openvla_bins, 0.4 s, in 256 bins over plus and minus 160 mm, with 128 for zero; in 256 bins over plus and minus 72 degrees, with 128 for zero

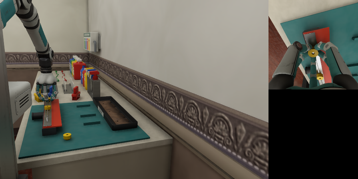R -489 51 1185, -3 97 23, 71 18 -68, 24, tips 0 -19 146, 19 -6 146, 13 16 146, -11 16 146, -19 -7 146. Camera 411, 3 -97 -23

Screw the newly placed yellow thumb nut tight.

128 127 128 127 159 135 42 128 114 135 146 124 138 142 143 140 117 145 139 110 121 138
